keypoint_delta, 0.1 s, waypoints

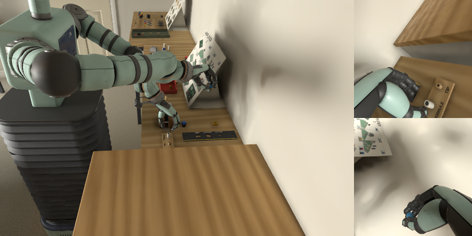R 124 391 713, 57 82 6, 62 -48 62, 4, tips 12 30 105, 20 47 105, 5 48 106. L -14 609 771, 0 100 0, -96 0 27, 31, tips 12 -17 105, 20 -61 105, 5 -61 106. Base. Camera 673, 2 59 81, 100 -3 0

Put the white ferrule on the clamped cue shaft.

R501499500501500502495504497t500510497i498496498m500494497 L499500502497500500506499499t500500500i501500501 B501500501
